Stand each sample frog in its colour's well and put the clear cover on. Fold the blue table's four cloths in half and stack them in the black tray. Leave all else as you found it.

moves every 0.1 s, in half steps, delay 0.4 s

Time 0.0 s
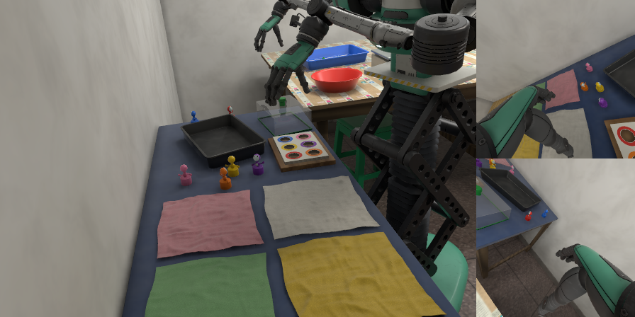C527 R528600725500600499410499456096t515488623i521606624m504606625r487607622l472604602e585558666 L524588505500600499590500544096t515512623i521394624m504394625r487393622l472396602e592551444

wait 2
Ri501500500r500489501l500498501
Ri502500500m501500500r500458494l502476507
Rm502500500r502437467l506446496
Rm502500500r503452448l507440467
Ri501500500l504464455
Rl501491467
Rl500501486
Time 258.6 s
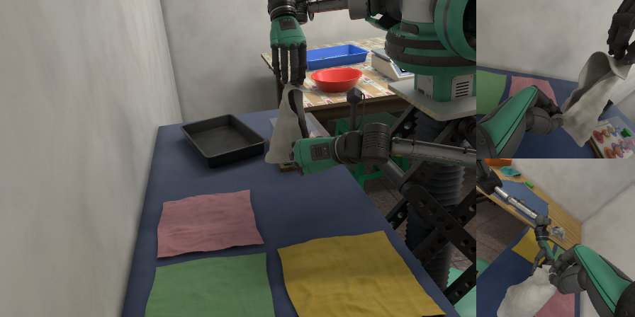C527 R528568474500600499507500400000t516542623i522556626m504553625r487549622l473551609e538543578 L527609462494550587600500507000t515463625i521450625m504452626r487453622l472451609e637600412

hold
hold
hold
hold
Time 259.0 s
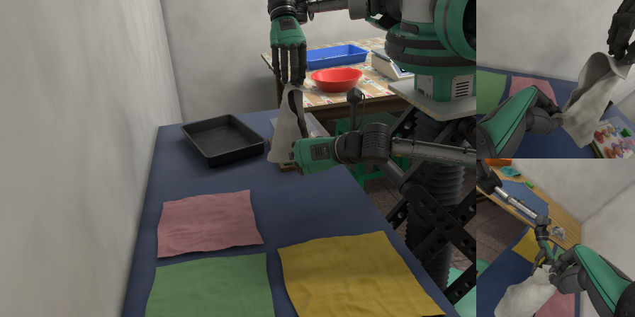C527 R528568474500600499507500400000t516542623i522556626m504553625r487549622l473551609e538543578 L527609462494550587600500507000t515463626i521450626m504451626r487453622l472451609e637600412

hold
hold
hold
R498500502500502500500 L498498500
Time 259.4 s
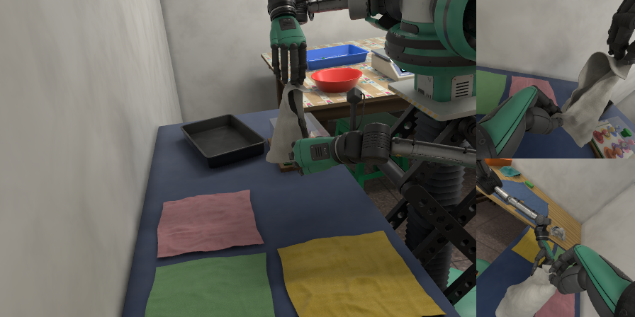C527 R528568474500600499507500400000t516542623i522556626m504553625r487549622l473551609e538543578 L527609462494550587600500507000t515463626i521450626m504451626r487453622l472451609e637600412

R498500502500506498500 L498496500498500500500
R497502504500510498500 L498494500
R495502505498512500500 L496492497496500499500
R492504509498516500500 L496490497496500499500
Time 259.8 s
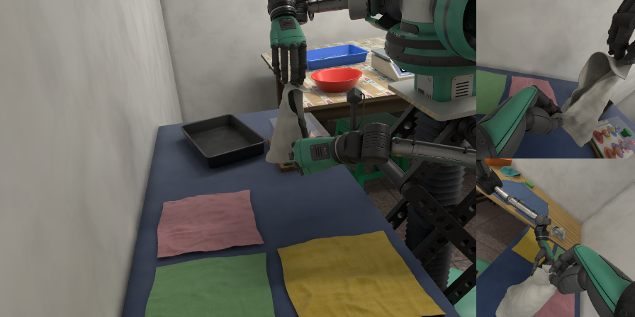C527 R528568474500600499507500400000t516542623i522556626m504553625r487549622l473551609e538543578 L527609462494550587600500507000t515463626i521450626m504451626r487453622l472451609e637600412

R492504509496522497500 L494488497494500499500
R492504511496526497500 L494486497494500499500
R490506512496528497500 L493484495494500499500
R488506512496530497500 L493482495494500499500
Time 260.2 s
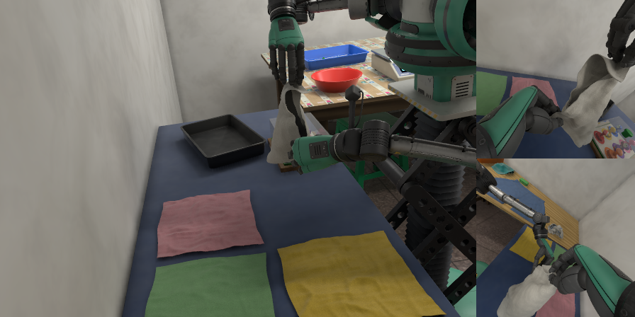C527 R527568475500600499500499400000t516542623i522556626m504553625r487549622l473551609e538543579 L527608462494551586600500507000t515463626i521449626m504451626r487453622l472451609e636600411

R487508514496532497500 L491480494492500501500
R489506514496532497500 L493480495492500501500
R489506514496532497500 L492482497492500499500
R490506512496532497500e507492517 L493482495492500499500
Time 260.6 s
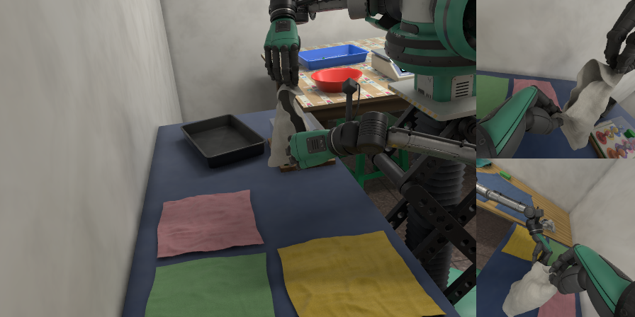C527 R525570477502600496482497402000t516542623i522556626m504553625r487549622l473551609e539543583 L525606461495555584600499507000t515463626i521449626m504451626r487453622l472451609e634599409

R488508512497534495500 L491482494492500499500
R488506512496532497500 L491480494494500501500
R487506514496532497500 L492482497494500499500
R487506514496532497500 L492482497492500499500
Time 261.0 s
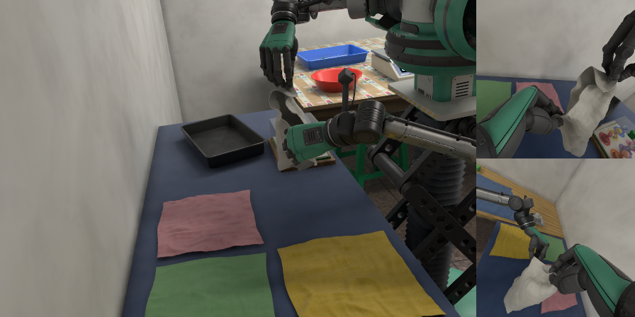C527 R523571480503600493461495408000t516542623i522556626m504553625r487549622l473551609e541544588 L524602460495559580600499507000t515463626i521449626m504451626r487453622l472451609e631598407

R489506514496532497500 L493482495492500499500
R489508514496532497500 L491482494492500501500
R489508514496532497500 L491482494494500501500
R490508512497532495500 L493480495492502499500
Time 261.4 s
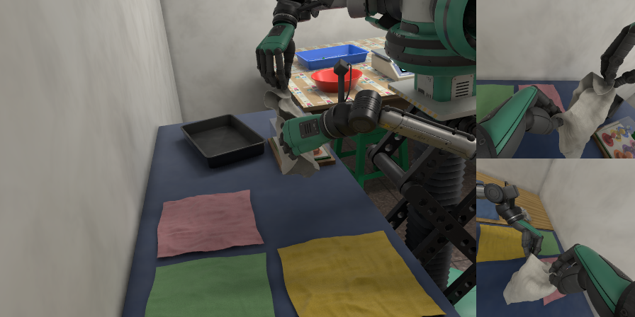C527 R520572482503599490441494420000t516542623i522556626m504553625r487549622l473551609e542543590 L522599459495563578600500507000t515463626i521449626m504451626r487453622l472451609e627597405

R490506512497532495500 L493482495492502499500
R488506512498532498500 L493480495492500499500
R487506514498532498500e498496500 L492482497494500499500
R489506514496532497500e498496498 L492482497492500501500
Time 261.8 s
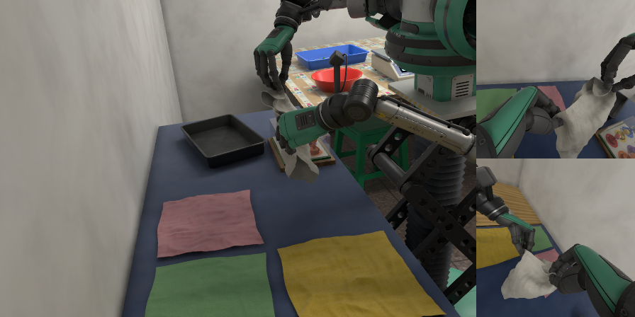C527 R518574485502599487424493435000t515542623i522555626m504553625r487549622l473551609e543544592 L520595458495567574600500507000t515463626i521449626m504451626r487453622l472451609e623596403

R489506514496532497500e498498498 L491482494492500501500
R490506512496532497500 L491480494492500501500
R490508512496532497500 L493482495494500499500
R490508512496532497500 L492482497494500499500
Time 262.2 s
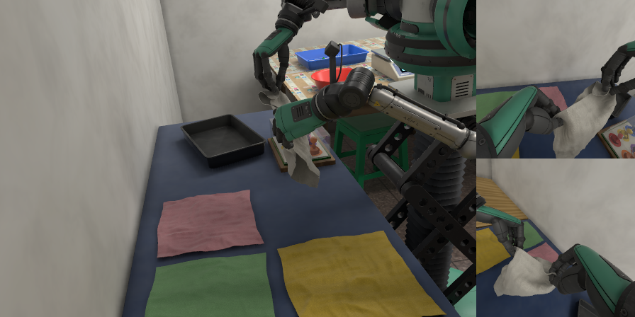C527 R516575487502599484412494454000t515542623i522555626m504553625r487549622l473551609e543544592 L519592457496571571600499506000t515463626i521449626m504451626r487453622l472451609e619594400

R490508512497532495500 L492482497492500499500
R490506512497532495500 L491482494492500499500
R487506514496532497500 L491482494492500501500
R487506514496532497500 L493482495494500501500
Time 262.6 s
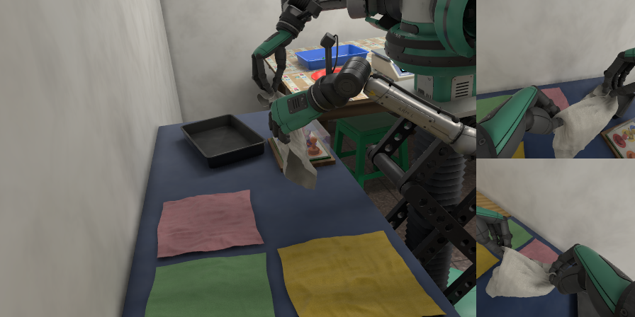C527 R514577490499598481403495475000t515542623i522555626m504553625r487549622l473551609e543544591 L517589455496574567600500507000t515463626i521449626m504451626r487453622l472451609e615592398

R490508512496532497500 L492482497494500499500
R492506511498528498500e494496487 L492484497494500499500
R492506509498524498500 L492486497494500499500
R492504509498522498500 L495488495494500499500
